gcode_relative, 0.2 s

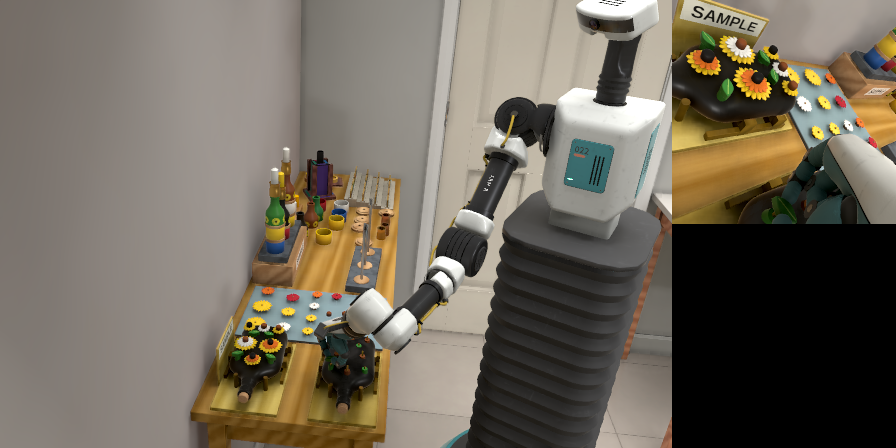R 492 -370 72, 0 0 -100, -41 -91 0, 2, tips 18 35 106, 18 59 107, 6 45 63, -10 43 56, -22 42 51. Base. Camera 1440 233 977, -75 -48 -45, -55 83 4

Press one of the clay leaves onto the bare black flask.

G91 G1 X-0.2 Y-0.6 Z-5.1 A0.0 B0.0 C0.0 S0.0
